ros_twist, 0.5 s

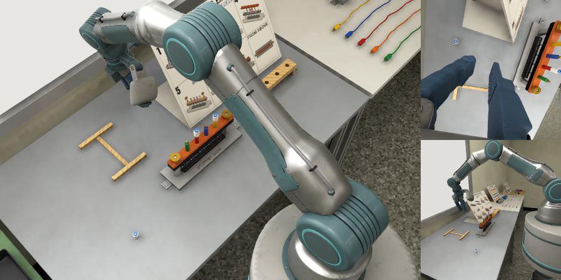R 686 13 171, -9 -23 -97, -99 -6 11, 29. Camera -98 416 1187, 43 -36 -82, -64 -77 0

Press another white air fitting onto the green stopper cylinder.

twist: {linear: {x: 0.154, y: -0.043, z: -0.140}, angular: {x: 0.12, y: -0.10, z: 0.04}}
gripper: {position: 0.029}
